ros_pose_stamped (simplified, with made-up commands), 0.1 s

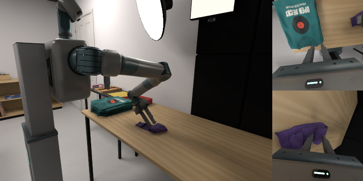R 527 -181 42, 8 -71 -70, 7 -69 72, 40. L 423 240 248, 0 1 -100, 0 -100 -1, 30. Base. Camera -214 -867 512, 64 74 -22, 76 -65 0
right_pose: {position: {x: 0.5274, y: -0.1806, z: 0.0416}, orientation: {x: 0.920, y: 0.047, z: 0.021, w: 0.389}}
right_gripper: {position: 0.0402}
left_pose: {position: {x: 0.4232, y: 0.2402, z: 0.2475}, orientation: {x: -1.000, y: 0.000, z: -0.001, w: 0.003}}
left_gripper: {position: 0.0295}
base: {forward: 0.0000, left: 0.0000, turn_left: 0.000}

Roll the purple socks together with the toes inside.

right_pose: {position: {x: 0.5269, y: -0.1796, z: 0.0428}, orientation: {x: 0.920, y: 0.047, z: 0.021, w: 0.389}}
right_gripper: {position: 0.0462}
left_pose: {position: {x: 0.4232, y: 0.2400, z: 0.2476}, orientation: {x: -1.000, y: 0.000, z: -0.001, w: 0.003}}
